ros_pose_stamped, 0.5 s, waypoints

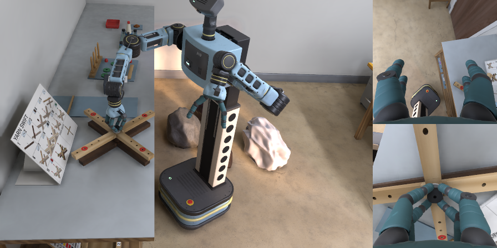R 549 -23 109, 0 0 -100, 99 12 0, 6, tips 19 -9 132, 19 13 131, -19 12 132, -19 -15 131. L 402 471 436, 42 24 -88, 73 -67 16, 112, tips 19 66 131, 19 -66 131, -19 -66 131, -19 66 131. Base. Camera 1076 1238 1196, -48 -63 -61, -83 56 7
right_pose: {position: {x: 0.5485, y: -0.0234, z: 0.1093}, orientation: {x: -0.662, y: -0.749, z: 0.001, w: 0.000}}
right_gripper: {position: 0.0063}
right_thumb: {thumb_x: 0.0190, thumb_y: -0.0091, thumb_z: 0.1321}
right_index: {index_x: 0.0186, index_y: 0.0135, index_z: 0.1311}
right_middle: {middle_x: -0.0186, middle_y: 0.0121, middle_z: 0.1321}
right_ring: {ring_x: -0.0186, ring_y: -0.0146, ring_z: 0.1309}
left_pose: {position: {x: 0.4016, y: 0.4710, z: 0.4356}, orientation: {x: -0.878, y: -0.409, z: -0.247, w: 0.022}}
left_gripper: {position: 0.1117}
left_thumb: {thumb_x: 0.0186, thumb_y: 0.0661, thumb_z: 0.1310}
left_index: {index_x: 0.0186, index_y: -0.0661, index_z: 0.1311}
left_middle: {middle_x: -0.0186, middle_y: -0.0661, middle_z: 0.1311}
left_ring: {ring_x: -0.0186, ring_y: 0.0661, ring_z: 0.1310}
base: {forward: 0.0000, left: 0.0000, turn_left: 0.000}

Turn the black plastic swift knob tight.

right_pose: {position: {x: 0.5490, y: -0.0232, z: 0.1089}, orientation: {x: -0.663, y: -0.749, z: 0.001, w: 0.001}}
right_gripper: {position: 0.0000}
right_thumb: {thumb_x: 0.0183, thumb_y: 0.0034, thumb_z: 0.1273}
right_index: {index_x: 0.0186, index_y: -0.0008, index_z: 0.1259}
right_middle: {middle_x: -0.0186, middle_y: -0.0053, middle_z: 0.1247}
right_ring: {ring_x: -0.0186, ring_y: -0.0011, ring_z: 0.1257}
left_pose: {position: {x: 0.4019, y: 0.4710, z: 0.4355}, orientation: {x: -0.878, y: -0.409, z: -0.247, w: 0.022}}
base: {forward: -0.0001, left: 0.0001, turn_left: 0.000}
